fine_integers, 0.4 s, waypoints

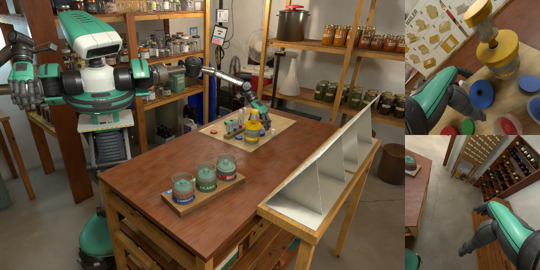R 375 -210 359, 0 0 -100, 100 0 0, 96, tips 15 -12 123, 21 106 124, 4 106 125, -13 107 122, -28 104 102. L 239 803 62, 0 1 -100, -89 -45 0, 96, tips 15 12 123, 24 -105 124, 7 -106 125, -10 -40 66, -21 -39 60. Base. Camera 1440 76 686, -85 28 -45, 31 95 0
37487,-21039,35894,22214,22212,-39,9600,1496,-1204,12306,2111,10565,12424,396,10634,12532,-1254,10669,12162,-2814,10436,10222,23884,80318,6243,-26707,16451,53,9600,1469,1220,12261,2397,-10548,12441,661,-10570,12547,-962,-4000,6604,-2102,-3879,5989,0,0,0

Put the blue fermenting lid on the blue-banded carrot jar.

37500,-21050,35887,22213,22211,-39,9600,1492,-1201,12307,2112,10562,12425,393,10631,12533,-1256,10666,12164,-2816,10434,10224,24020,80269,4810,-26707,16450,52,9600,1458,1020,12360,2398,-10448,12541,644,-10419,12555,-964,-3990,6567,-2080,-3872,5994,3,-5,-3
